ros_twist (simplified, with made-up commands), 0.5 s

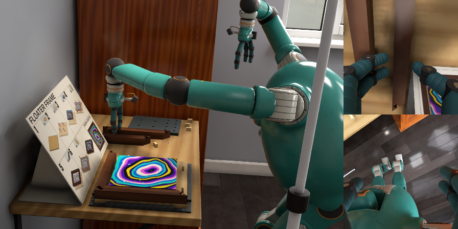R 281 -178 283, 0 0 -100, -17 -99 0, 113, tips 0 -65 145, 12 64 147, -12 65 146. L 673 205 63, -1 0 -100, -30 95 0, 33, tips 0 25 145, 12 -25 147, -12 -24 146. Base. Camera -13 1618 736, 29 -89 -36, -94 -33 5

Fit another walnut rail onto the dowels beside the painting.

right_twist: {linear: {x: 0.000, y: 0.000, z: 0.000}, angular: {x: 0.00, y: 0.00, z: 0.00}}
right_gripper: {position: 0.112}
right_thumb: {thumb_x: 0.000, thumb_y: 0.000, thumb_z: 0.000}
right_index: {index_x: 0.000, index_y: 0.000, index_z: 0.000}
right_middle: {middle_x: 0.000, middle_y: 0.000, middle_z: 0.000}
left_twist: {linear: {x: 0.002, y: -0.001, z: -0.023}, angular: {x: 0.01, y: 0.00, z: 0.01}}
left_gripper: {position: 0.033}
left_thumb: {thumb_x: 0.000, thumb_y: 0.000, thumb_z: 0.000}
left_index: {index_x: 0.000, index_y: 0.000, index_z: 0.000}
left_middle: {middle_x: 0.000, middle_y: 0.000, middle_z: 0.000}
cmd_vel: {linear: {x: 0.000, y: 0.000}, angular: {z: 0.000}}
